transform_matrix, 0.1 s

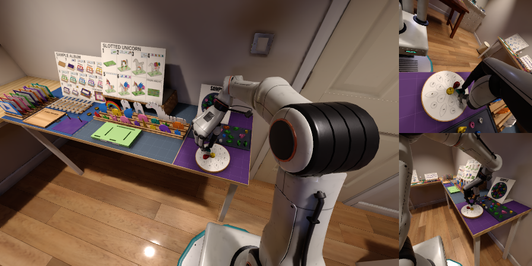R 459 253 64, 0 0 -100, -75 66 0, 7, tips 22 45 177, 23 84 178, 9 63 96, -14 58 86, -31 57 77. Camera 20 177 611, 68 17 -71, 25 -97 0
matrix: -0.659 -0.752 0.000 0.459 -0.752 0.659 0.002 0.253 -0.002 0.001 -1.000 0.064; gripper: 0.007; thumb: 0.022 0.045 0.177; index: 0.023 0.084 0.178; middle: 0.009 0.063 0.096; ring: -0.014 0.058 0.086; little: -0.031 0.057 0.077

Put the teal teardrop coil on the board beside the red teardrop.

matrix: -0.663 -0.749 -0.001 0.460 -0.749 0.663 0.001 0.253 0.000 0.001 -1.000 0.063; gripper: 0.000; thumb: 0.022 0.052 0.175; index: 0.023 0.078 0.177; little: -0.030 0.057 0.077
